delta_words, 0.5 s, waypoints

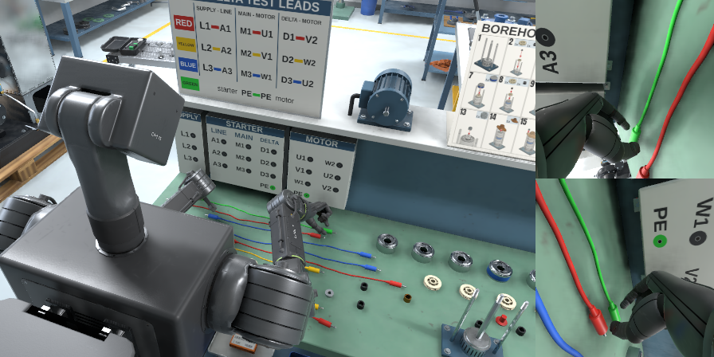R 188 868 896, 62 76 -18, 32 -4 95, 12, tips 12 22 104, 12 56 105, 5 36 62, -8 34 55, -18 33 50. L -238 869 1049, -59 76 25, -35 4 -94, 12, tips 13 -22 105, 13 -56 106, 5 -37 62, -8 -34 55, -18 -33 50. Base. Camera 889, 1 61 79, 100 -2 0

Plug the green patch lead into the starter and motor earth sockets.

R down 12 near 1 tipaway 0 close 1t500501500i500500500m500500500r500500500l500501499 L down 11 tipaway 0 close 1t500498500i499502500m500500500r500500500l500500500 B500500500
